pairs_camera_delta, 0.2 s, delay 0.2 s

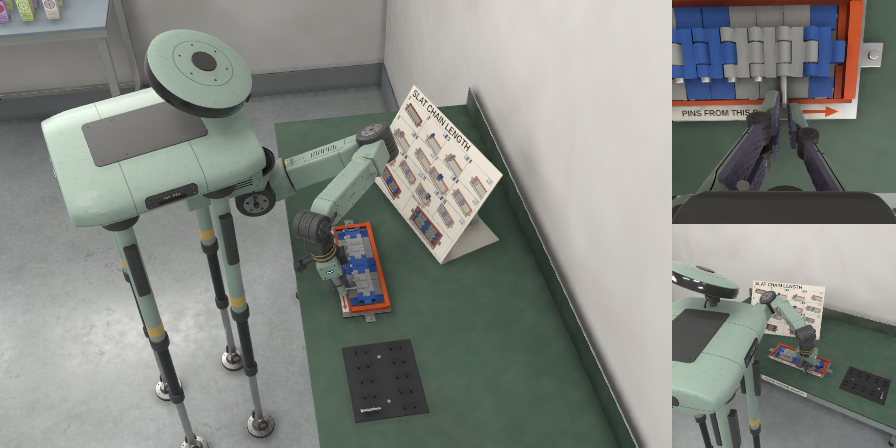R 14 160 1823, 28 63 73, 13 72 -68, 8. Base. Camera 2349, -1 -68 -73

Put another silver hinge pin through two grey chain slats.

position x=+5 y=-1 z=+0 rotation rx=+0.0 ry=+0.1 rz=-0.1 grip=-8 | base forward=+0 left=+0 turn_left=+0.0
